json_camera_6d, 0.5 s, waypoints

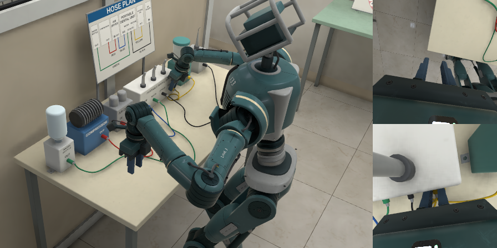R -68 -177 2204, -35 65 67, 53 -45 72, 13. L -163 134 1443, -12 79 60, 53 -46 71, 31. Base. Camera 1977, 8 -81 -57
{"right": {"position": [-0.068, -0.177, 2.204], "rotation": [-0.774, -0.605, 0.188, 0.529, -0.454, 0.717], "gripper": 0.013}, "left": {"position": [-0.163, 0.134, 1.443], "rotation": [-0.840, -0.400, 0.367, 0.530, -0.461, 0.711], "gripper": 0.031}, "base": [0.000, 0.000, 0.000]}

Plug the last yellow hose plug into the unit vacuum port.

{"right": {"position": [-0.065, -0.176, 2.204], "rotation": [-0.761, -0.627, 0.167, 0.531, -0.453, 0.717], "gripper": 0.000}, "left": {"position": [-0.164, 0.134, 1.444], "rotation": [-0.840, -0.398, 0.368, 0.530, -0.461, 0.712], "gripper": 0.031}, "base": [0.001, 0.000, 0.001]}
